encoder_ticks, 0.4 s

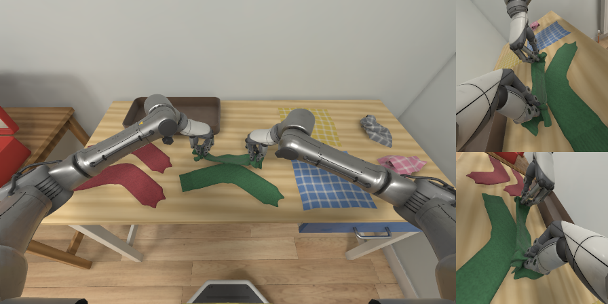R joints 37 43 -50 116 50 -63 12, 585 -100 893, 0 0 -100, 58 82 0, 0, tips 16 39 135, 25 55 136, 6 55 135, -11 52 131. L joints 42 41 -45 109 68 -67 -13, 601 92 908, 0 0 -100, -29 96 0, 0, tips 17 -39 135, 25 -53 135, 7 -54 136, -11 -51 132. Torso joints 773. Base. Head 0 50. Camera 133 0 1467, 64 0 -77, 0 -100 0
2474,2542,1481,3371,2615,1327,2187,0,16,39,135,25,55,136,6,55,135,-11,52,131,2523,2514,1534,3291,2822,1288,1896,0,17,-39,135,25,-53,135,7,-54,136,-11,-51,132,773,0,0,2048,2049,2618

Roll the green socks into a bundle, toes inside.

2443,2559,1484,3427,2583,1313,2224,0,19,62,127,22,43,132,6,51,133,-11,52,131,2500,2532,1536,3330,2812,1289,1911,0,23,-85,109,18,-28,122,5,-38,128,-11,-52,132,773,0,0,2048,2049,2618
